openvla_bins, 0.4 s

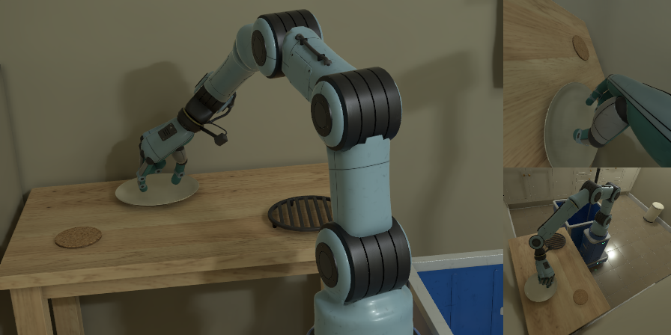R -216 34 1966, -14 72 68, -89 21 -41, 38, tips 18 17 148, 18 95 149, 8 51 89, -12 47 79, -25 47 71. Camera 761, -6 -93 -35

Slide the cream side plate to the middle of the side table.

139 145 113 128 128 128 85 128 128 128 128 128 128 128 128 128 128 128 128 128 128 128
